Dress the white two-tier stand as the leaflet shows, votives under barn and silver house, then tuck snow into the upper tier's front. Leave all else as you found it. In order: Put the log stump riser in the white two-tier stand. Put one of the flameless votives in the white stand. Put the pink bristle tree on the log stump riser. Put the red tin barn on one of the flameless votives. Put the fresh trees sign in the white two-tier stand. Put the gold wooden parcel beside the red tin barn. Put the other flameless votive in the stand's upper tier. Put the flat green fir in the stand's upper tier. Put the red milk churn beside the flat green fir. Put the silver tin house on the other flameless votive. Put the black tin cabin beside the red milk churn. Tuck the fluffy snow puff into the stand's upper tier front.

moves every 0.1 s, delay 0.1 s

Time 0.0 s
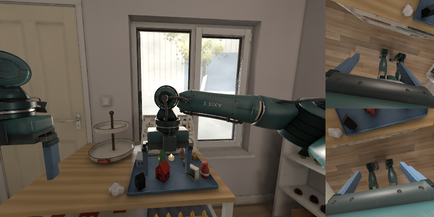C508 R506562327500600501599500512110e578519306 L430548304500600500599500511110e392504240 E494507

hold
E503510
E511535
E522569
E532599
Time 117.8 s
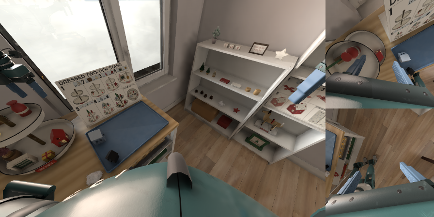C547 R594547295500600501599500490110e636527241 L369580341500600501600500499076e375543267 E506546

L549503509500498500500
L540503507
L527503505499499499500
L516502503
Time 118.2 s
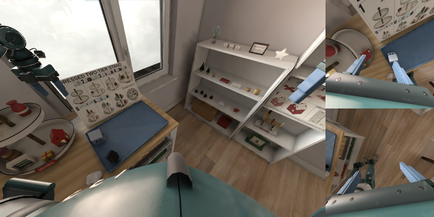C547 R594547295500600501599500490110e636526241 L389581344499600501600501501076e376542271 E506546

L508501501
hold
hold
hold
B500500504
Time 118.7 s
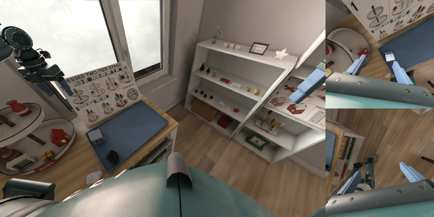C547 R594547295500600501599500490110e636526241 L392582345500600500600500502076e377543273 E506546

B501498515
B503496531
B505494547
B506493559
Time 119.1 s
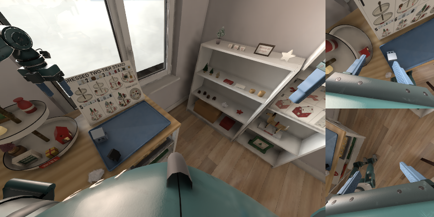C547 R594547295500600501599500490110e636526241 L391582345500600500600500502076e377543273 E506546

B506492567
B506491570
B506491569
B506492563
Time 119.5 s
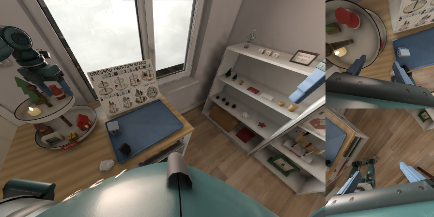C547 R594547295500600501599500490110e636526241 L391582345500600500600500502076e377543272 E506546

B505494553
B504495540
B503497524
B501499509
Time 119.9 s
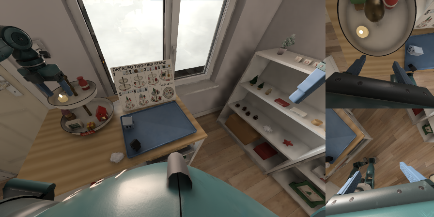C547 R594547295500600500599500490110e636526241 L391582345500600500600500502076e377543272 E506546

hold
hold
hold
hold
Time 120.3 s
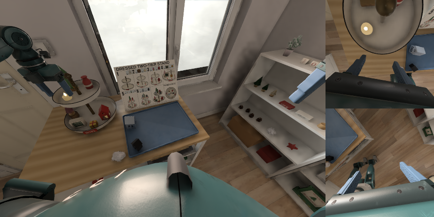C547 R594547295500600501599500490110e636526241 L391582345500600500600500502076e377543273 E506546

L507502500
L515505499
L528510498
L540515498
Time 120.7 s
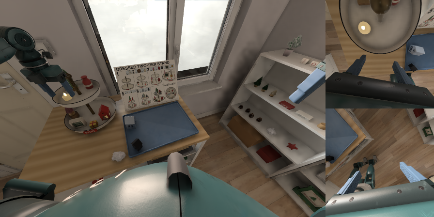C547 R594547295500600501599500490110e636526241 L394583345500600500600500502076e377543273 E506546

L549521500500499500500
L553526502501499499500
L553529505502500499500
L552531507e514508523
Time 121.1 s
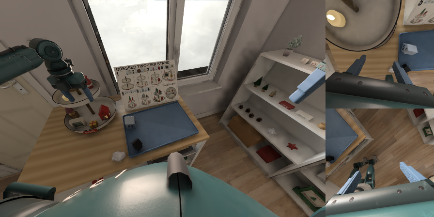C547 R594547295500600501599500490110e636526241 L414591345500600501600500503076e380545278 E506546

L552533508501500500500e519508528
L550534509
L548534509500499499500
L544531508
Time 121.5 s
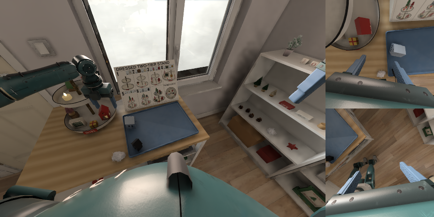C547 R594547295500600501599500490110e636526241 L436605348499600502600501503076e388550289 E506546

L536526507499499499500
L528521506
L520514504499499500500
L512509502
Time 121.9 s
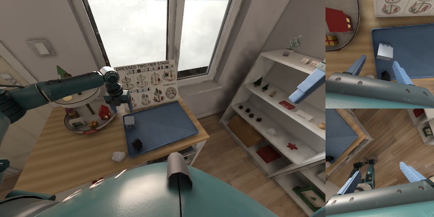C547 R594547295500600501599500490110e636526241 L452617351500600501600500505076e398556299 E506546

L505504501
hold
hold
L500507500
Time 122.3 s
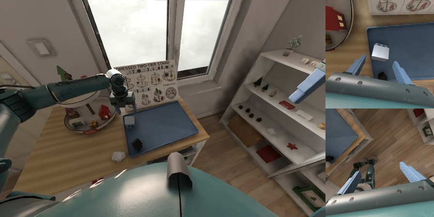C547 R594547295500600501599500490110e636526241 L455619352500600500600500505076e400557301 E506546

L500516500
L500526499499501500500e503506501
L500532499
L501531500
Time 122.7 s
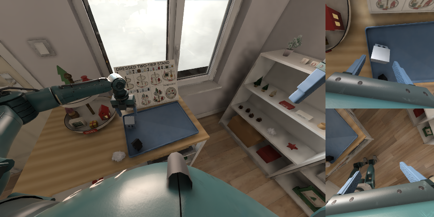C547 R594547295500600501599500490110e636526241 L455626352500600500600500505076e401559301 E506546

L500525500
L500517500
L500510500501500500469
L500505500
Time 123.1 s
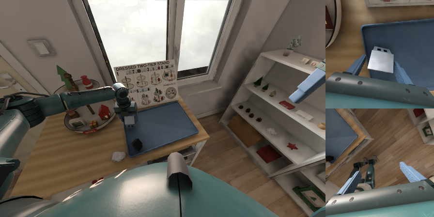C547 R594547295500600501599500490110e636526241 L455637352500600499600500504076e403563301 E506546

hold
hold
hold
hold
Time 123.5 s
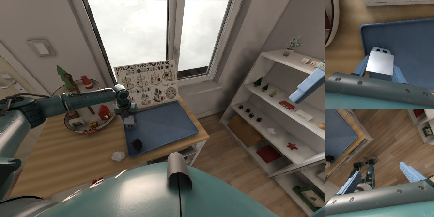C547 R594547295500600501599500490110e636526241 L455638352500600500600500504055e403564301 E506546

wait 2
L500492500
L500484500
L500478500
L498474499499498500500
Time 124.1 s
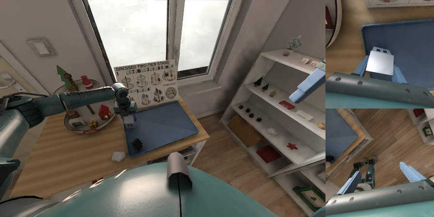C547 R594547295500600501599500490110e636526241 L455635352500600500600500504055e402563301 E506546

L491467494499491500500
L482462488500483500500
L474456482500476500500
L469453479499471500500e471476475
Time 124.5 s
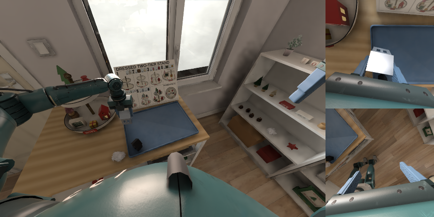C547 R594547295500600501599500490110e636526241 L451621349500600500599500517055e397557297 E506546

L465452479499469500500e471476471
L461453480499468500500
L458455481499468500500
L456457483499469500500
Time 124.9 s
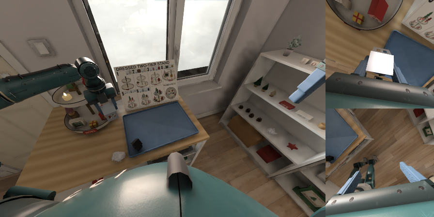C547 R594547295500600501599500490110e636526241 L436601340500600500581500558055e384548285 E506546

L456462488499471500500
L455467495500471500500
L450473507500470500500
L446479519499469501500
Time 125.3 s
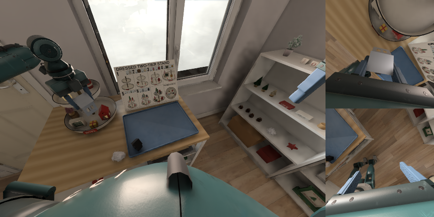C547 R594547295500600501599500490110e636526241 L418584335500600500548500587055e377544273 E506546

L446486529499469501500
L447491535500470501500
L450495538501472501500e512495522
L454497538501475501500e517493530
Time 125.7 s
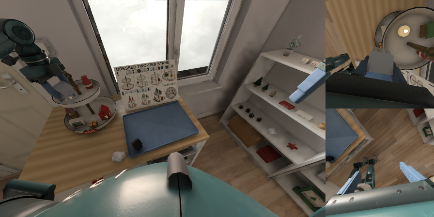C547 R594547295500600501599500490110e636526241 L395577346501600499505501600055e378543275 E506546

L462499534501480502500e518493529
L470500528501485502500
L480501520500490501500
L487502513500494501500
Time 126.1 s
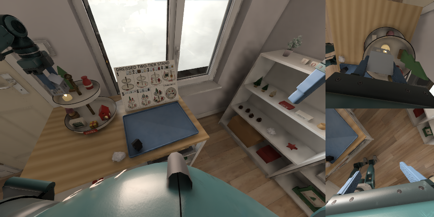C547 R594548295500600501599500490110e636527241 L379577359501600499474501596055e386541287 E506546

L495501507501497501500
hold
L500500500
hold
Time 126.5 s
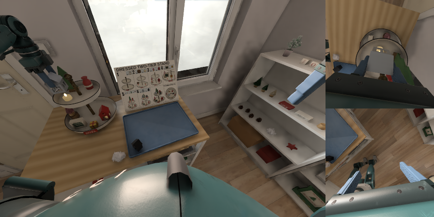C547 R594548295500600501599500490110e636527241 L375578363501600500468500595055e389540291 E506546

L500500501
hold
L500504499
L500512498500500501500
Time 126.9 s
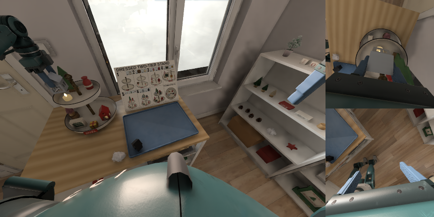C547 R594548295500600501599500490110e636527241 L375578363501600500468500595055e389540291 E506546

L500521498
L500526499
L500525500
L500521500
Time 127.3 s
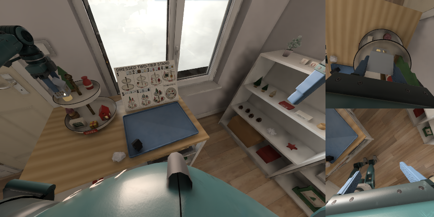C547 R594548295500600501599500490110e636527241 L375585363500600500468500595055e387544289 E506546

L500515500
L500510499
L500505500500500500514
hold
